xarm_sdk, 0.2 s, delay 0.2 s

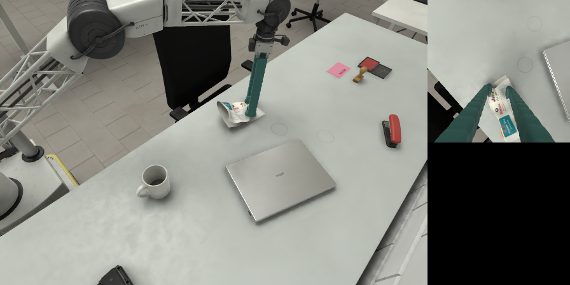R 514 997 777, 2 -3 -100, 67 -74 4, 57. Camera 943 306 1535, -41 45 -79, 70 71 4
arm.set_servo_cartesian([513.9, 996.7, 777.4, 177.8, 0.1, 42.2])
arm.set_gripper_position(253)

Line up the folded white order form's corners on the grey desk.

arm.set_servo_cartesian([513.2, 998.9, 774.8, 177.8, 0.1, 43.4])
arm.set_gripper_position(240)
